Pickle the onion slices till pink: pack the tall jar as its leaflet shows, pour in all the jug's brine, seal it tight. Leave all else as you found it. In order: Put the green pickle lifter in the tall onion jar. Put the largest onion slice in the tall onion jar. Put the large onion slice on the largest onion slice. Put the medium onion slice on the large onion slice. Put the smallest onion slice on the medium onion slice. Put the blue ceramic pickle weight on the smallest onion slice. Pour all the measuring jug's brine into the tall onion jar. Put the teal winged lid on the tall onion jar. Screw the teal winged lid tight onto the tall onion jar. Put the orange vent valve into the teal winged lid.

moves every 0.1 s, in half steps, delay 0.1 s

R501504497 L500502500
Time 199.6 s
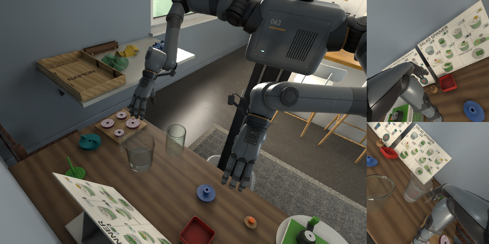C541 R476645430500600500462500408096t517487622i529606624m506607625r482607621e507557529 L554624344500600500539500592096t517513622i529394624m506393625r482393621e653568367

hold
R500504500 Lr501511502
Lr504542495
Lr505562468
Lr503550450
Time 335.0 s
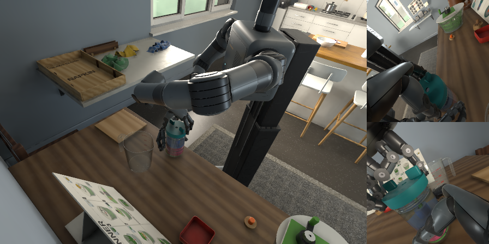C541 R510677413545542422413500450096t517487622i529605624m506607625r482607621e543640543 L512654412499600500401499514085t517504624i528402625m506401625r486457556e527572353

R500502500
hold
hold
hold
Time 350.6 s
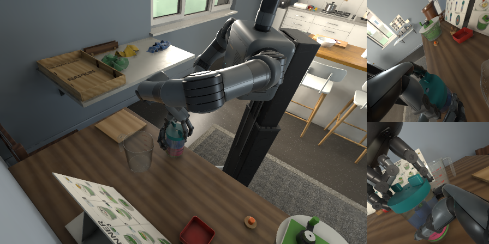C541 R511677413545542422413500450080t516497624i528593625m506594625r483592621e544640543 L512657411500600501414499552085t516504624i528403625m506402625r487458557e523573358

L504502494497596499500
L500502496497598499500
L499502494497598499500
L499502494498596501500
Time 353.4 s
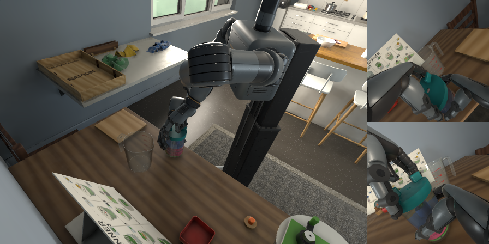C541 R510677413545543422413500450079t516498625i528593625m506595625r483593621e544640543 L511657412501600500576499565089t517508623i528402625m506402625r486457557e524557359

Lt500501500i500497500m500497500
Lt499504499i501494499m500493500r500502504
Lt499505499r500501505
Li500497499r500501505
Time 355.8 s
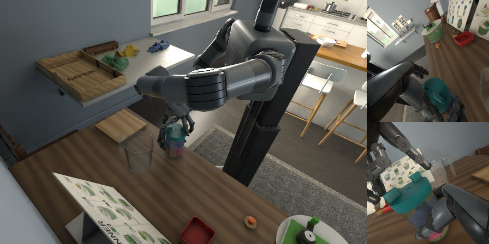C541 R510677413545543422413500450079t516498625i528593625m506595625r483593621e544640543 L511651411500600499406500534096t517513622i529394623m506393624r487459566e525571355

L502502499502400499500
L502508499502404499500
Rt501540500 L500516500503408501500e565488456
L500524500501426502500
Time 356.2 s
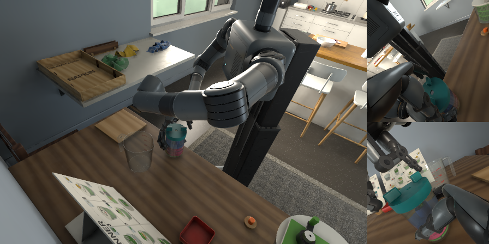C541 R510677413545543422413500450079t516498625i528593625m506595625r483593621e544640543 L512651411500600500408500460096t517513622i529394623m506393624r487459566e537573345

L501534502501456502500
L501530502503480501500
L498516501
hold
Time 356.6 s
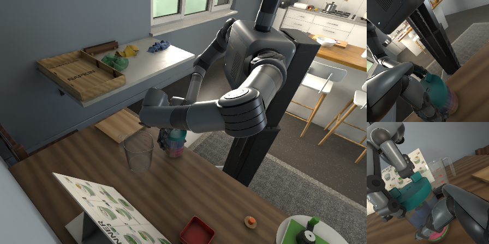C541 R510677413545543422413500450080t516498625i528593625m506595625r483593621e544640543 L512657411500600500430500429096t517513622i529394623m506393624r487459566e544573340

hold
Lt500497501i500502501m500501500
Lt500493502i499509501m500506500
hold
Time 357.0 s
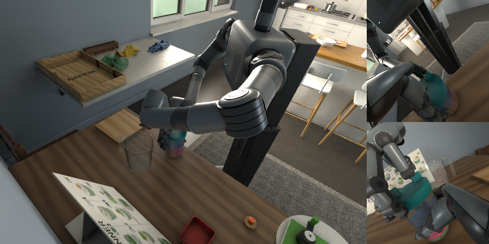C541 R510677413545543422413500450080t516498625i528593625m506595625r483593621e544640543 L512657411500600501430500429096t517512622i529394624m506393624r487459566e544574340

Li500503500m500506500
Lt500495500i500499500m500506500
Li500499501m500501501
Lt499500500i500503501m500502501
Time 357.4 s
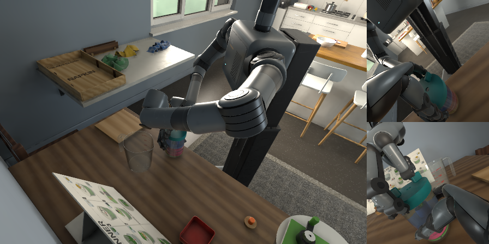C541 R510677413545543422413500450080t516498625i528593625m506595625r483593621e544640543 L512657411500600501430500429090t517505624i529399624m506399624r487459566e544574340

Lt500484503i499512502m500511501r500500499
Lt501467502i499520502m500519500r500500497
Lt502456498i498523501m500523498
Lr500500497
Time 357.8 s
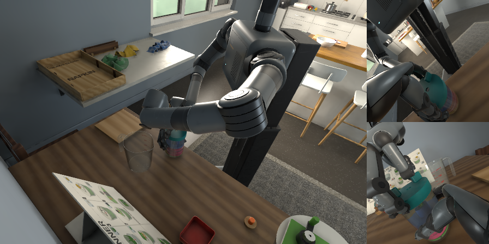C541 R510677413545543422413500450080t516498625i528594625m506595625r483593621e544640543 L512657411500600501430500429086t517503624i528402625m506401625r487459565e544574340

L498502501500512500500r500500497
L498502501499530498500
L498502501499556498500t503458498r500500497
Rt502539500i498472499 L498502501500582500500
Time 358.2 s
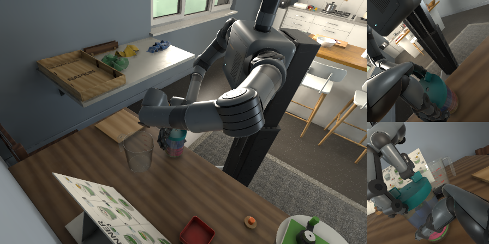C541 R510677413545543422413500450080t516498625i528593625m506595625r483593621e544640543 L512657411500600500423500436085t516503624i528402625m506401625r487459561e542574341

L498502501498594501500r500499497e439492549
L500502500497598499500
L500502500497598499500
L500502500498598501500r500499499
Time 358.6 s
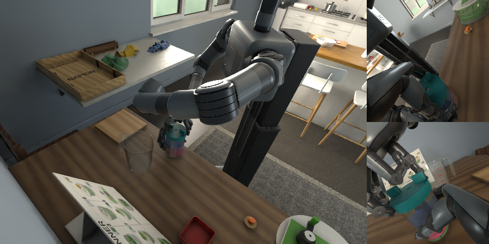C541 R510677413545543422413500450080t516498625i528594625m506595625r483593621e544641543 L511657411500600501400500497085t516503624i528402625m506401625r487458558e529575351

L500502500498598501500
L500502500498596501500e472474538
L500502500498596501500
L499502498498598501500
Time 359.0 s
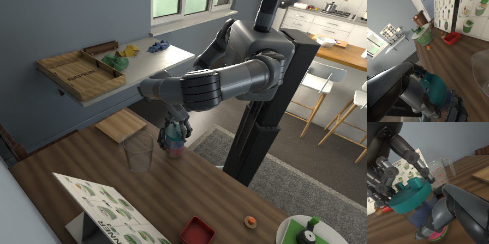C541 R510677413545543422413500450080t516498625i528594625m506595625r483593621e544641543 L511657412500600501424499565085t516503624i528402625m506401625r486457557e521573360

L499500498498586501500
L501500497498568501500
L501500497498552501500e500468509
L499500498498538501500
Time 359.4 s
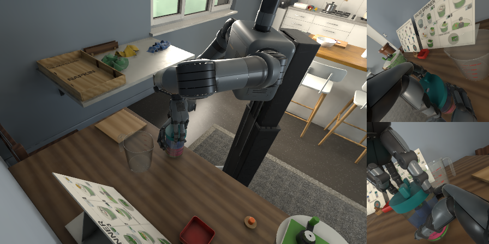C541 R510677413545543422413500450080t517498625i528594625m506595625r483593621e544641543 L511657412500600501477499597085t517504624i528403625m506402624r486457557e519568364

L499502498498530501500
L499502498498528501500
Rt499539500 L497500499498524501500
L497500499498516501500
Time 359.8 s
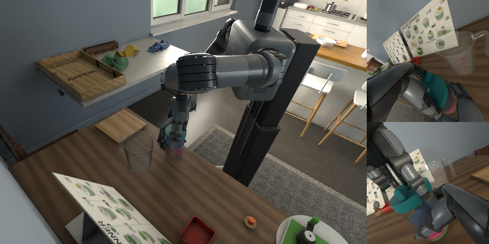C541 R510677413544543421413500451080t517498625i528594625m506595625r483593621e545641543 L512657412500600501502499600085t520504624i528403625m506402624r486457557e518566365

L497502499500512500500t497456498i499520502m500520499r500500499
L497502499500512500500
L499502498498512501500
L499502498498512501500
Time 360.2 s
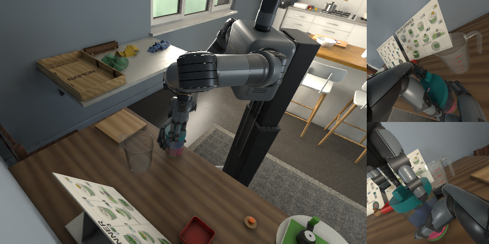C541 R510677413544543421412500452080t518498625i528594625m506595625r483593621e546641543 L511657412500600501511499599085t521504624i528403625m506403624r486457556e519565365

Rt498539499 L498502501498512501500t495456498i499520501
L497500499498512501500i499520501
L497500499500514500500t494456498i499520502
L499502498501514502500i499520502
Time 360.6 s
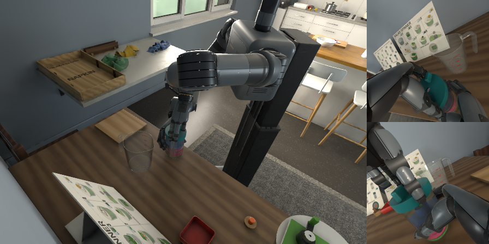C541 R510677413543543421412500452079t517499625i528594625m506595625r483593621e547642543 L511657412500600500517500599085t520504624i528403625m506403625r486457556e518564365

L500500500499512503500i500520502
Rt497538499r501493501 L500500500498512501500i500520501
L498502501500514500500t495456498i500520501
R501502502 L498502501500514500500t494456498i500519501
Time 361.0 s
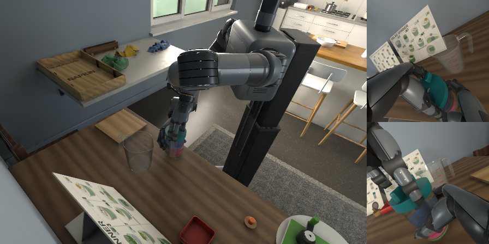C541 R510677413543543421412500452079t517499625i528594625m506595625r483593621e547642543 L511657412500600500523500597085t520504624i528403625m506403625r486457556e519563365

R500502500500500500500 L500502500500500500500i500519502
Lt492456498i500519502
Li500519502
Lt495456498i500520502
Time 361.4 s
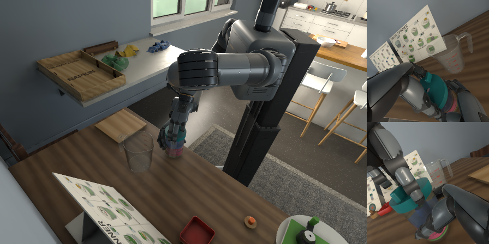C541 R510677413540543419411500455079t516499625i528594625m506595625r483593621e551644542 L511657412500600500523500597085t518504624i528403625m506402625r486457556e519563365

Li500520501
L500502500500500500500i500519501
Li500519501
Li500519502
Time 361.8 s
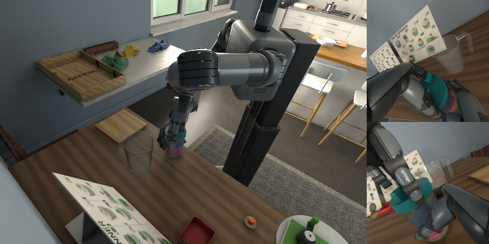C541 R510677413541544420411500455079t516498625i528594625m506595625r483593621e551644542 L511657412500600500522500598085t517504624i528403625m506403625r486457556e519564365

Li500519502
Li500519502
Lt497475502i500511501m500511500
Rt497538499r502494500 Lt500498500i500501500m500501500
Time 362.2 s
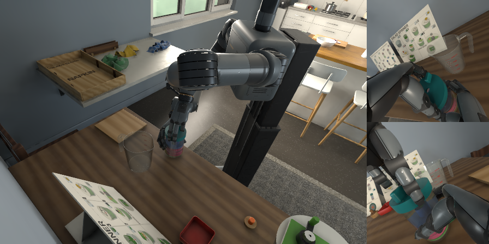C541 R510677413541544420411500455079t516498625i528594625m506595625r483593621e551644542 L511657412500600500522500598085t517504624i528403625m506402625r486457556e519564365

Lt500501500i500499500m500499500
Lt499501500i500498500m500498500
Lt498500500i500498500m500498500
Lt499500500i500498500m500497500
